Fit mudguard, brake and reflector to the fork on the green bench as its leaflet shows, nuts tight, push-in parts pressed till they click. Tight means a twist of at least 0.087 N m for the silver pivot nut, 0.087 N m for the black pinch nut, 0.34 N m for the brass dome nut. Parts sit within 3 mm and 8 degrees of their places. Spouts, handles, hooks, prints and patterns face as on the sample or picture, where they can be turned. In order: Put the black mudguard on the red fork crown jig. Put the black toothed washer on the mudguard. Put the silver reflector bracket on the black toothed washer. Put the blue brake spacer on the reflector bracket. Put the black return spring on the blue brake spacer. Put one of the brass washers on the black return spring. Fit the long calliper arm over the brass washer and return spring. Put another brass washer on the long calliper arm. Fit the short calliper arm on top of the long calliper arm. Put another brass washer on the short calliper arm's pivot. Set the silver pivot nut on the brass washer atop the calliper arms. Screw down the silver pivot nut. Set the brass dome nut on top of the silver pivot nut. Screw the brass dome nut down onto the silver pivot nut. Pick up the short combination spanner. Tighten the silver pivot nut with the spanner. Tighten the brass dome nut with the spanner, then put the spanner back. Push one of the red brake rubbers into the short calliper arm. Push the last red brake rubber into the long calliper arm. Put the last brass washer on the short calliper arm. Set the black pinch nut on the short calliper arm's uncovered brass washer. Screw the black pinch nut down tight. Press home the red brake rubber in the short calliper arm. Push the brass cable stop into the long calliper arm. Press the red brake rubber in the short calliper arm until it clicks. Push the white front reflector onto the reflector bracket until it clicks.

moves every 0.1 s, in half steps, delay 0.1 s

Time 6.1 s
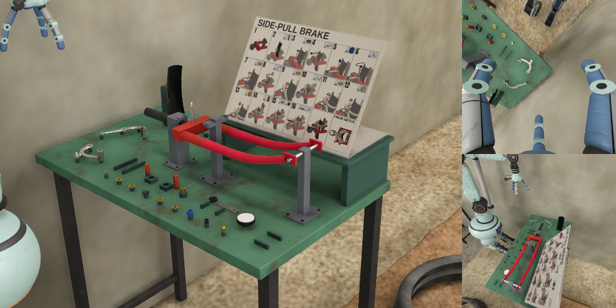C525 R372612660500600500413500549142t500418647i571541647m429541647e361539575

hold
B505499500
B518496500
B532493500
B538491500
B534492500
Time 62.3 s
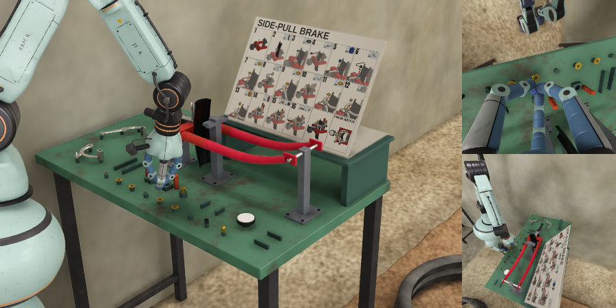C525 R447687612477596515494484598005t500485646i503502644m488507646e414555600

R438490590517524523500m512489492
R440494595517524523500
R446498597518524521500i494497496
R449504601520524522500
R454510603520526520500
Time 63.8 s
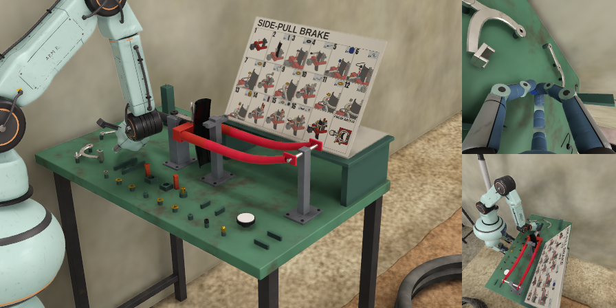C525 R416695688465551579569457558004t500486646i502501644m488507646e422578632

hold
Rt500507497i499500500m508491495
hold
Rm508490494
R500506500
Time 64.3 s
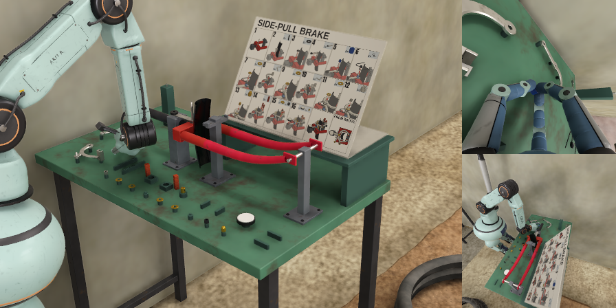C525 R416697691469546584574456551005t500486646i503502645m488507646e424582634

R500510500
R500512500
R500512500
R500512500
R500510500
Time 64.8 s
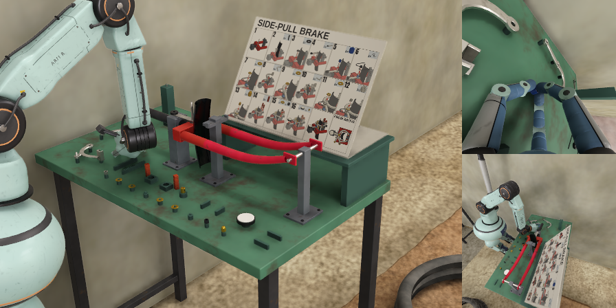C525 R416699691470546584574456551005t500485646i503502645m488507646e425584635

hold
R500498500t500509496i496499498m508489494
hold
hold
hold
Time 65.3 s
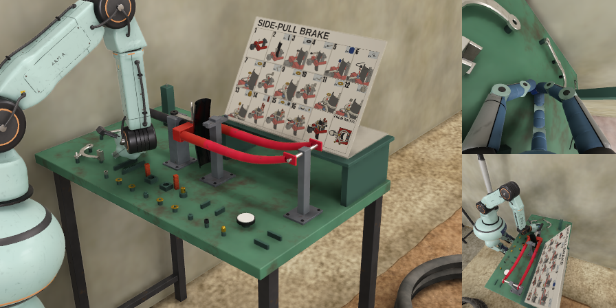C525 R416700691470546584574456551005t500485646i503502645m488507646e425585635

hold
hold
Rt500505498i498499499m505494497
R500498500t500501500i499500500m501499500
R500496500t500498500i502501500m498501500
R500496500t500496500i504502500m497502500
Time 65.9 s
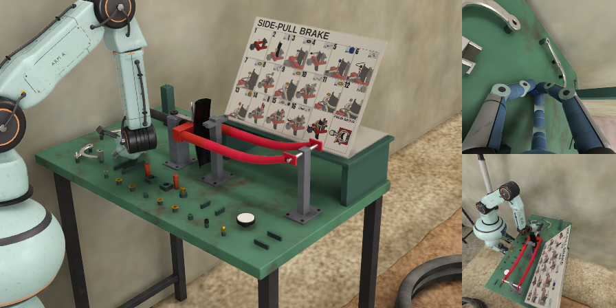C525 R416699691470546584574456551007t500485647i503502645m487508646e425585635

R500496500t500493499i511506500m494503499
Rt500493500i513507501m494503500
R500498500t500498500m497501500
Rm499500501
Ri503502501
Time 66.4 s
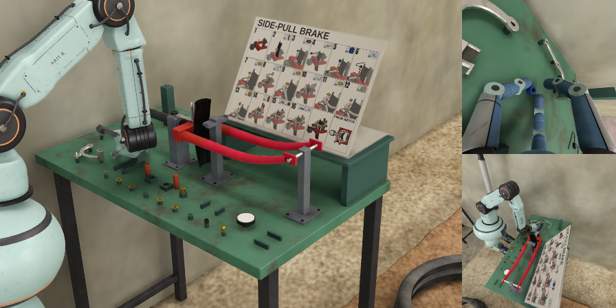C525 R416699691470546584574456551025t500478646i516509646m481511646e425584635

hold
R500498500
R500484500499500497500
R498470499495498496500
R494460498484494490500
R490458492476492485500
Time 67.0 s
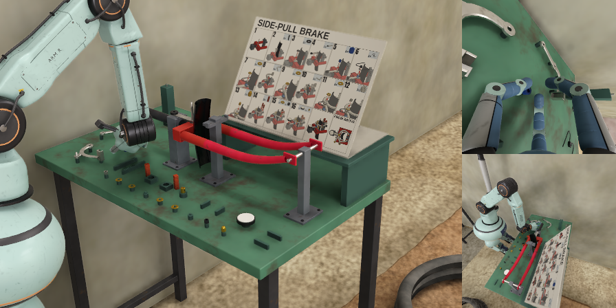C525 R416694690470549582572456553026t500479646i518510647m481511647e422580633

R484452486470492483500
R481450482468492484500
R483454483471492487500
R485462488476494489500
R492480493486496493500
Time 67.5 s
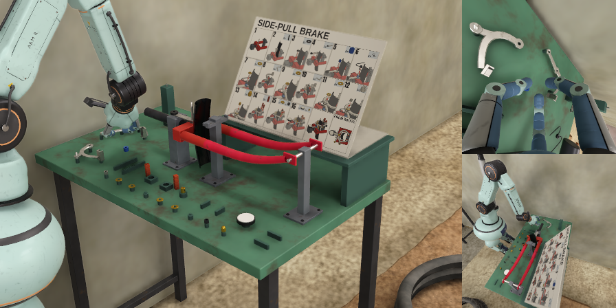C525 R412683686473572564562462569026t500479646i518510647m481511647e404559624

R497494497
hold
hold
Rt500497501i503502501m498501501
Rt500483506i516509505m485509505
Rt500461506i534520505m466520505
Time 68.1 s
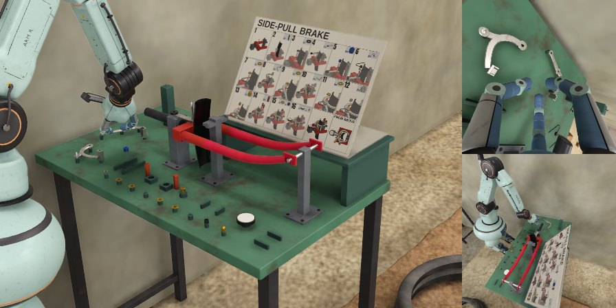C525 R411681685474576560560464571027t500478646i518511647m481511647e400556622

Rt500450500i544526500m456526500
Rt500459495i537521495m463521495
Rt500477494
hold
hold
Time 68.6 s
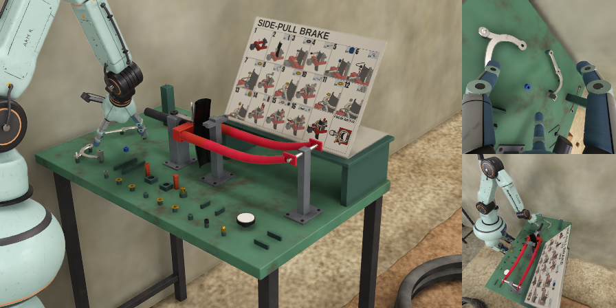C525 R411681685474576560560464571141t500421648i567539648m433539648e400556622

hold
R494502506493498495500t500506500i496498499m504498499
R485504512484496492500t500513500i490494500m510495500
R484504515482496491500t500512500i490494500m509495500
R486504514483496489500t500509500i490494500m509495500
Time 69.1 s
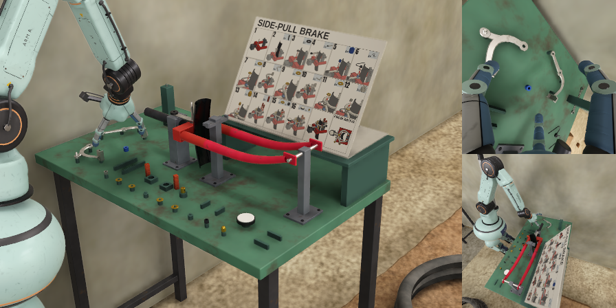C525 R409682686475579555558466574134t500425647i565537647m435538647e398555622

R489506513481494489500t500506500i491495500m509495500
R493506514480494491500t500505500i490495500m509495500
R495506515482496491500t500505500i490495500m509495500
R495506513483496489500t500506500i490494500m509495500
R498506512483496489500t500507500i490494500m509495500
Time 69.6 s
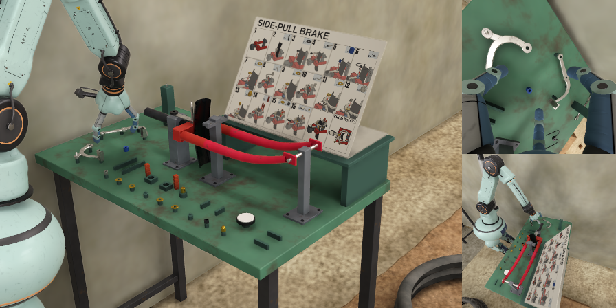C525 R407684689481590540552475582103t500437647i550529647m449530647e393555625

R498506510482496491500t500508499i490494498m509494499
R501508509480494491500t500508499i490494493m510494496
R504510508481494489500t500509499i490494489m510494492
R506512506483496489500t500509500i489494488m512493487
R509512505483496489500t500512494i490494492m511494489
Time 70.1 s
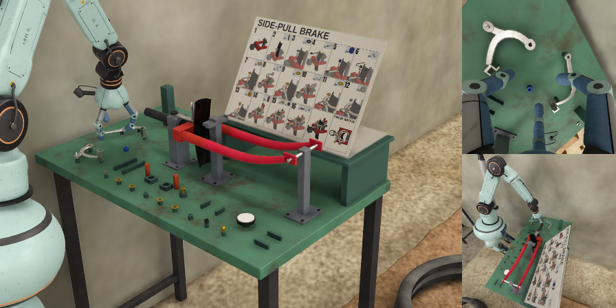C525 R407686692488597523545485588070t500449646i533519640m464520643e391557629

R509514505481496489500t500512491i490494496m510494494
R509516503480496491500t500512488i491495499m509495498
R512518502482494491500t500511492i496497500m510494500
R515520499483494489500t500509496i496498500m505497500
R517522495488496491500t500507498i496498500m504497500
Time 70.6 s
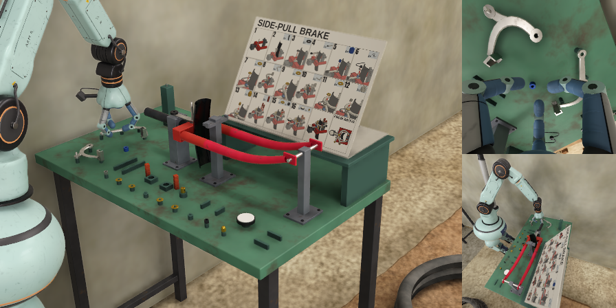C525 R410690692497600506541496591035t500469634i519511633m480511633e391562636

R517524495495500496500t500507499
R518526492498500499500t500506500m502499500
R519526490t500505500
R513516494t500504500
R505506498t500501499i497498499m503499499
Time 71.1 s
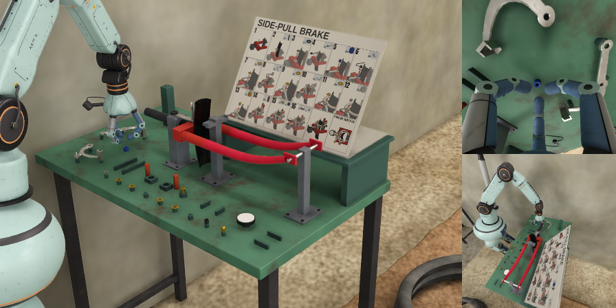C525 R415696691500600500539500592022t500479633i516509633m485509633e394566640

Rt500502500i500499500m500500499
Rm499500500
R498502499i501501500
R498516499
R498530499
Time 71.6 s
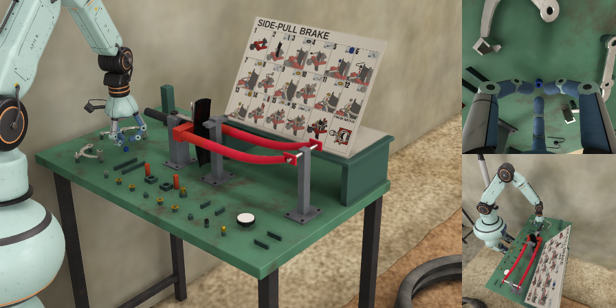C525 R415698690500600500539500592019t500482633i515508632m485508632e394567641

R500534500
R500528500
R500516500
hold
hold
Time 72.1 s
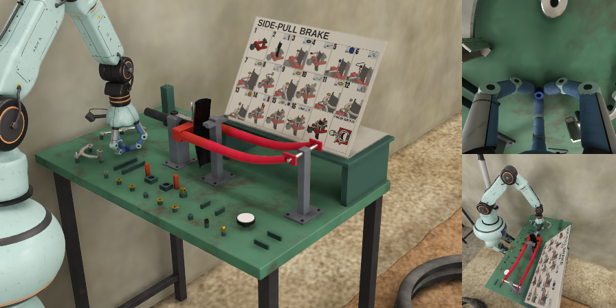C525 R415704690500600500539500592019t500482633i515509632m485508632e396571644

hold
Rt500505500i496498500m504498500
hold
Rt500505500i496498500m505498500
Rt500502500i499499500m502499500
Rt500502498i497498498m503498497
Rt500504496i494496495m506496494
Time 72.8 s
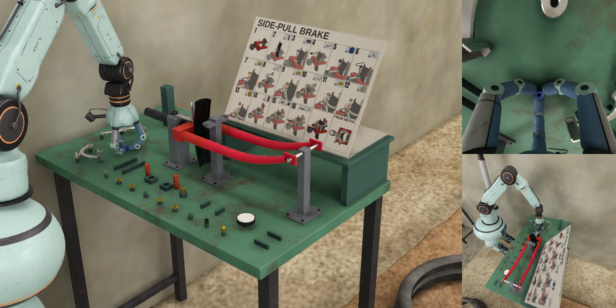C525 R415704690500600500539500592012t500487633i512508633m488507633e396571644

Rt500506495i491495493m509495493
Ri492495494m508495495
Rt500505497i493496495
hold
hold
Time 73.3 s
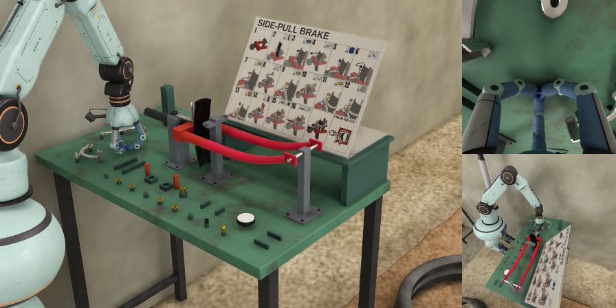C525 R415704690500600500539500592010t500488632i511507631m489506632e396571644

R496486492500498500500
R493468483500496500500
R494446464500494500500
R499432449500494500500
R513420441500494500500
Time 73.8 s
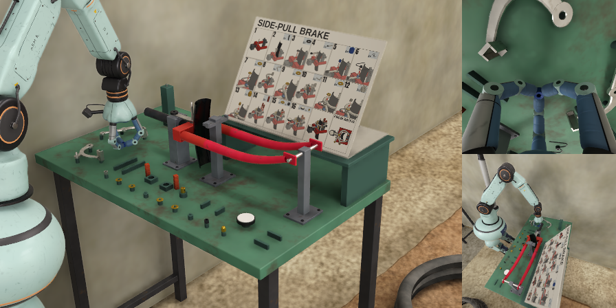C525 R414698686500600500537500593010t500488632i511507631m489506632e394565639

R528418440497494501500
R545420446497494501500
R558422451498496499500
R570428455498496499500
R576434461498494499500
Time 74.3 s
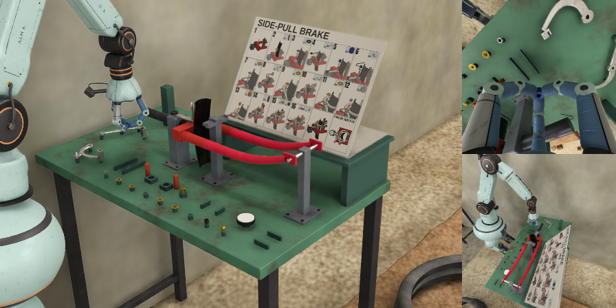C525 R423676671500600501532499595010t500488632i511507631m489506632e390552620

R584438467
R587444470500496500500
R589448473500496500500
R590452475498496499500
R593456478498496499500
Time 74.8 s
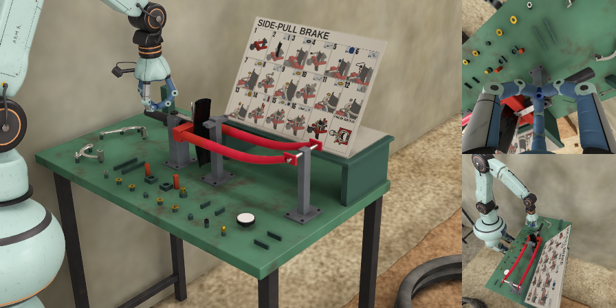C525 R445660662500600501527499596010t500488632i511507631m489506632e393549613

R590462480498494499500
R574474484499494497500
R550486491501496498500
R527494495
R510498497
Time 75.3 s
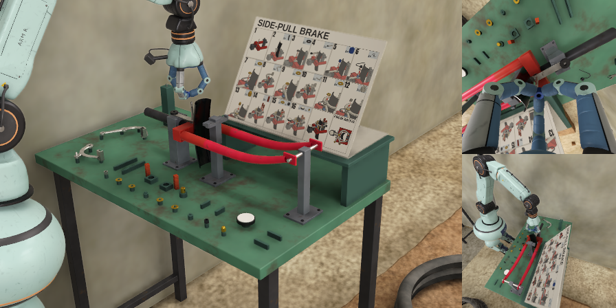C525 R466651658500600500523500597010t500488632i511507631m489506632e401552613

R500500500
hold
hold
R500506500
R500510500
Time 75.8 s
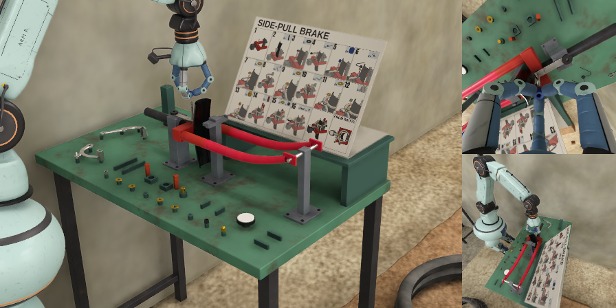C525 R468651657500600500523500597010t500488632i511507631m489506632e402553613

R502512501498498499500
R502512501
R502512501
R500510500
R500510500
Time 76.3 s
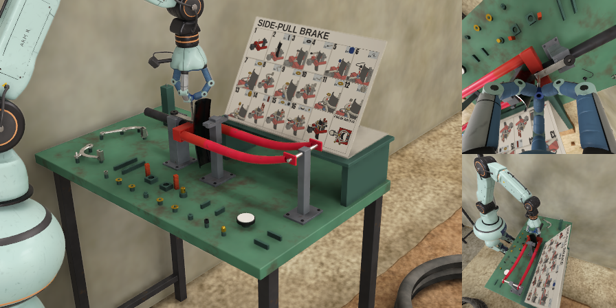C525 R468654657501600500522500598010t500488632i511507631m489506632e403554614

R500512500
R500512500
hold
hold
R500502500
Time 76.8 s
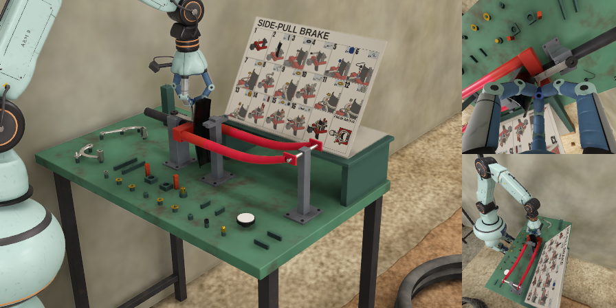C525 R468657657501600500522500598010t500488632i511507631m489506632e404554614

R500514500
R500528500
R500538500
R500544500
R500538500
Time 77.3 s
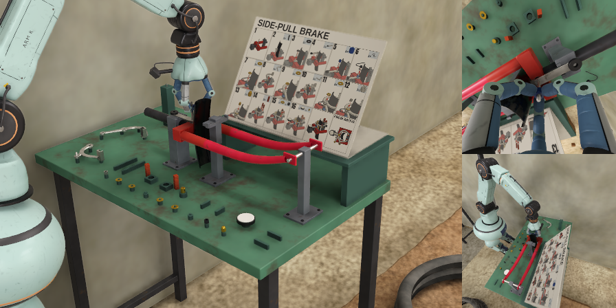C525 R468662657501600500522500598010t500488632i511507631m489506632e406556616

R500526500
R500512500
hold
hold
hold
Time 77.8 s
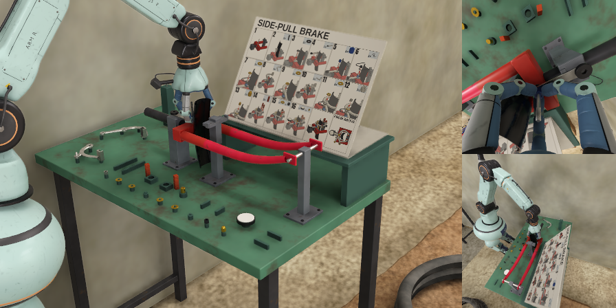C525 R468668657501600500522500598010t500488632i511507631m489506632e408557617

R500502500t500503498i496497498m504497497
Rt500501500i499499500m501499500
Rt500498500i501501500m499501500
R500500500t500497500i503502500m497502500
R500498500
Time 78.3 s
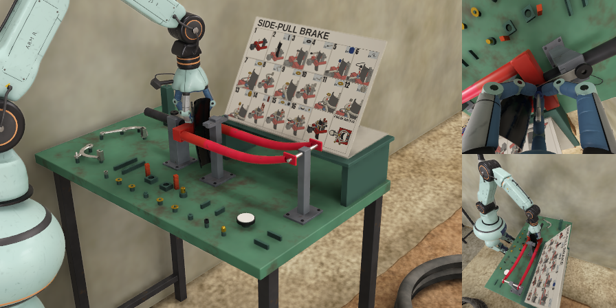C525 R468668657501600500522500598012t500486632i512507632m488507632e408557617

R500496500
R497486501500504500500t500498500
R494478506500508500500
R487474523500518500500i501500501
R481478542500530500500
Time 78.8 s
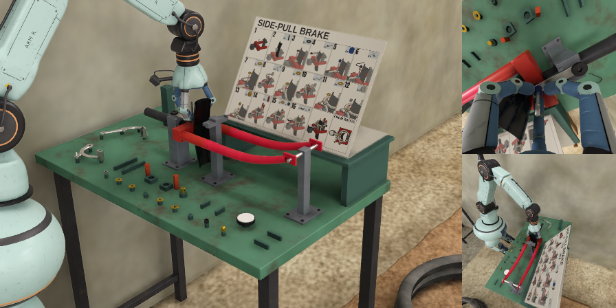C525 R467665658501600500525500597017t500483632i514509632m485508632e406556617

R483488558502536501500t500500501
R490498569502536501500m499501501
R501506575500536500500
R507514579500536500500
R514524584500538500500
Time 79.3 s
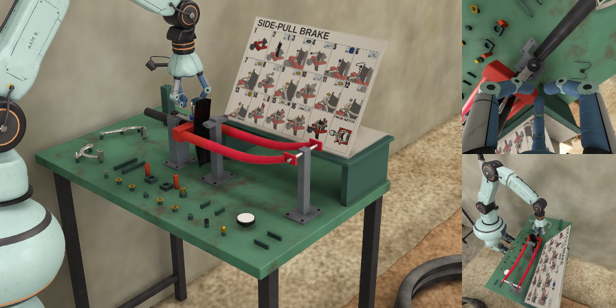C525 R464662674500600499554500584019t500483633i515509632m485509633e407560623

R518534585502538501500
R522546587503536499500
R523558589501534498500
R522568585501530498500
R521578578503526499500
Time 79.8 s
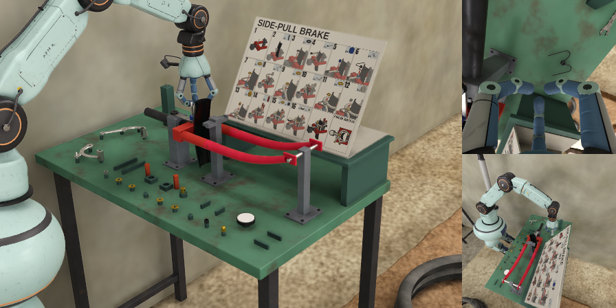C525 R469673697500600499579501561019t500483633i515509632m485509633e415578638

R520588563503524499500
R515590548503518499500
R511578529503512499500
R506556513503508499500
R501530503
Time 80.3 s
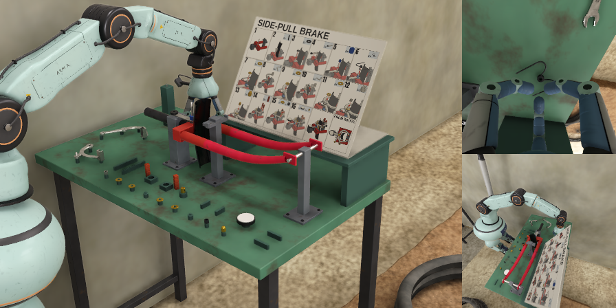C525 R473694712500600499589500545019t500483633i515509632m485509633e421603649

hold
R500500500
hold
R500502500
R500514500
R501526498
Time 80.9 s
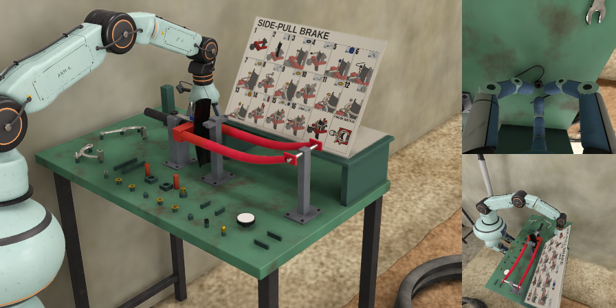C525 R473698713501600500590499543019t500483633i515509632m485509633e422605650

R501530498
R501526498
R500514500
R500504500
hold
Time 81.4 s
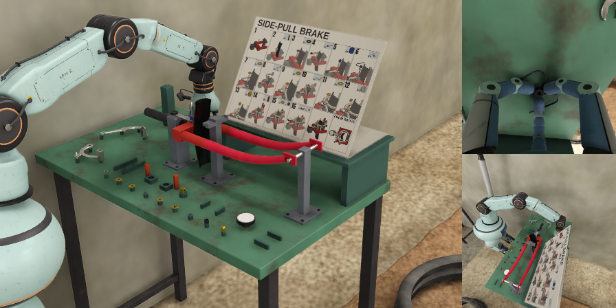C525 R474704712500600500590500543019t500483633i515509632m485509633e422608651

Rt500499500
Rt500505500i496498500m505497500
hold
Rt500505500i496498500
Rt500500499i499500499m501499499
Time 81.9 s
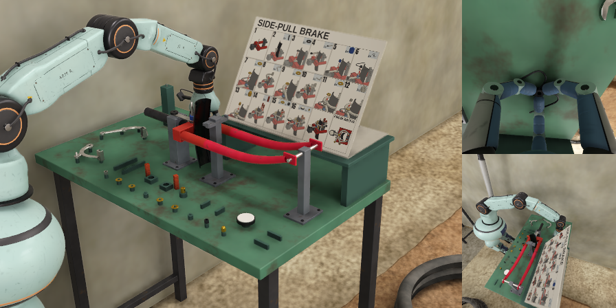C525 R474704712501600500590499543012t500487633i513507633m488507633e422608651

R500502500t500502498i496498497m504497497
Rt500505496i493496494m507496494
Rt500506496i491495494m509495494
Ri492495495
hold
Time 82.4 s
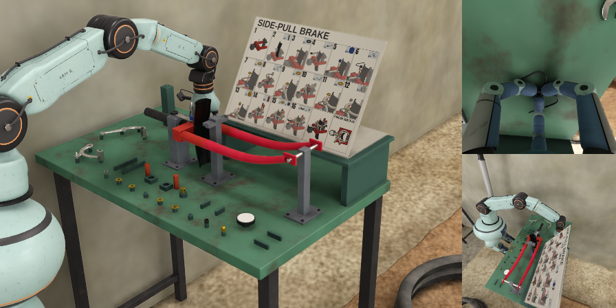C525 R474705712501600500590500543010t500487632i511507631m489506632e422608651

hold
R499480497499494502500i493496495
R498456493499486502500
R497432480500480500500
R491420465500476500500
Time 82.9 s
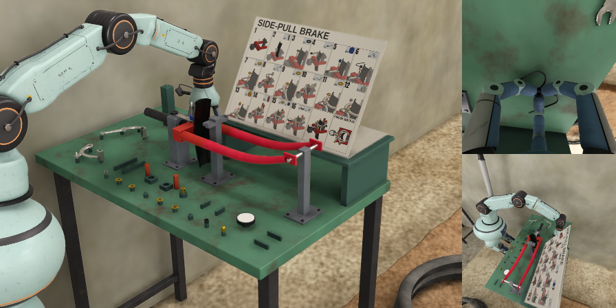C525 R473698711500600500587500550009t500487632i511506632m489506632e422605650

R489414454500476500500
R486414446498476499500
R485416437498476499500
R484420433499476502500
R485426429499476502500
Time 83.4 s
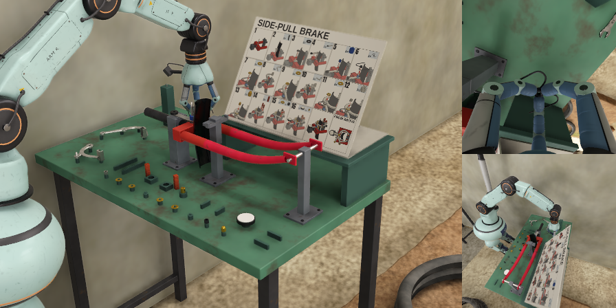C525 R470676697501600500574499568009t500487632i511506632m489506632e416581640

R485428424497476501500
R487432419497476501500
R490436417497474501500
R495442413497470501500
R500450413500468500500
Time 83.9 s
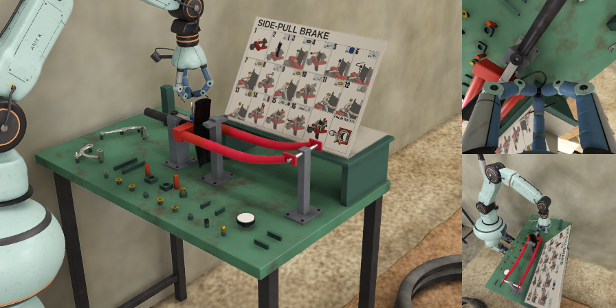C525 R466657676500600500555500583009t500487632i511506632m489506632e408562624

R503464422500466500500
R507476432497466501500
R507492456497468501500
R507500475498470499500
R504502489498480499500
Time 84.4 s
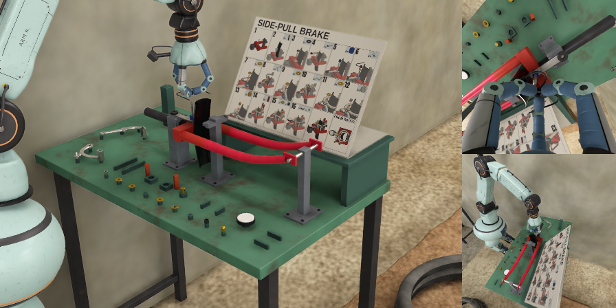C525 R468651659500600501528499596009t500487632i511506632m489506632e402553614

hold
hold
R500500500
hold
R500504500
R500510500
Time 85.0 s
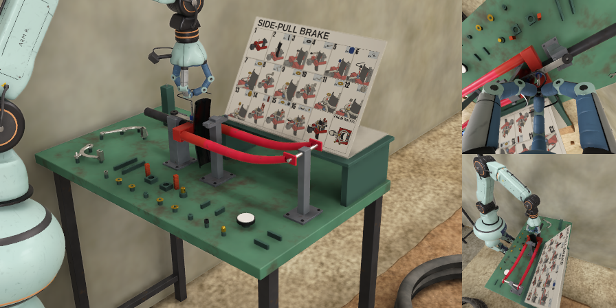C525 R468651658501600500522500598009t500487632i511506632m489506632e402553613

R500512500501498498500
R498512499
R499512497
R501512498
R500510500
